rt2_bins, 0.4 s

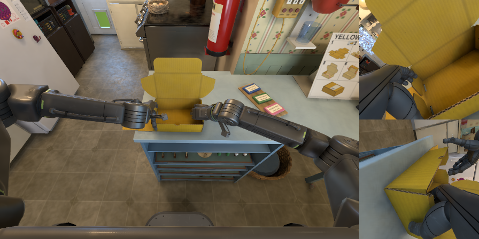R 552 -91 838, 63 -13 -76, 9 99 -9, 16, tips 13 25 104, 18 55 105, 4 54 105, -11 50 102, -23 52 92. L 518 102 869, 12 -13 -98, -99 -10 -10, 81, tips 13 16 100, 18 -95 101, 3 -96 102, -10 -95 99, -23 -91 84. Base. Head 0 52. Camera 148 1 1343, 60 0 -80, 0 -100 0

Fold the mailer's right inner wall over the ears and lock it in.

0 128 128 128 128 128 128 200 128 126 128 128 129 129 128 128 128 128 128 128 128 127 128 127 129 129 128 128 128 0 128 128 128 128 128 128 128 128 128 128 128 128 128 128 128 128 128 128 128 128
